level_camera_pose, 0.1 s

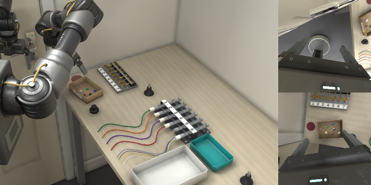R -261 997 1422, 27 90 34, 78 0 -63, 110. L -499 937 1338, 0 100 0, 100 0 -7, 110. Camera 1156, 2 62 78, 100 -3 0
R435749605527590534578500437110 L375734585500600500600500493110

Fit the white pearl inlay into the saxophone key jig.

R435753606527590534578500437070
